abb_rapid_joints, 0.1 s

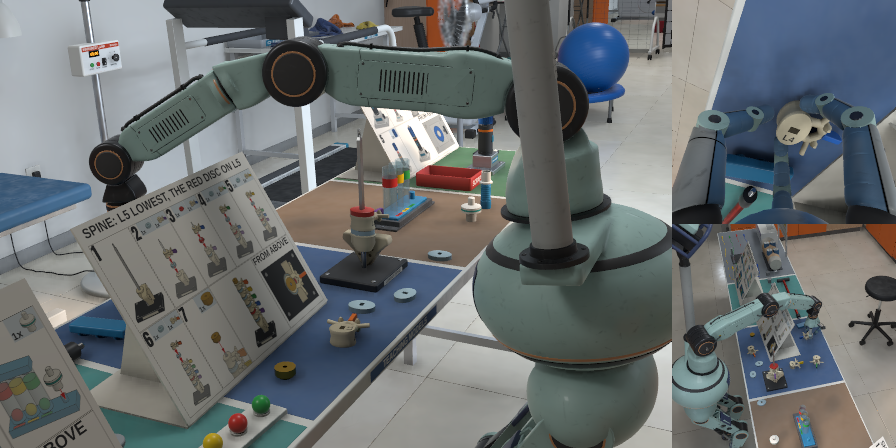R joints -19 68 44 -3 61 -159, 623 232 23, -1 0 -100, -100 0 1, 40, tips 0 -21 144, 29 11 146, -30 13 146. Torso joints 272. Base. Camera -329 1204 590, 46 -83 -32, -88 -47 -5
MoveAbsJ [-19.4,68.2,43.8,-2.9,60.8,-159.4], vmax, fine, tool0;
g_MoveTo 39.9;
Set_thumb [0.0,-20.6,143.6];
Set_index [29.0,10.8,146.1];
Set_middle [-29.8,12.6,146.2];
Set_torso [272.3];
Set_base [0.0,0.0,0.0];

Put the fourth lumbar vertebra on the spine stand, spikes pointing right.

g_MoveTo 25.3;
Set_thumb [0.0,-20.3,143.5];
Set_index [16.1,8.8,142.8];
Set_middle [-16.5,9.6,142.6];
Set_base [-0.1,0.1,0.0];
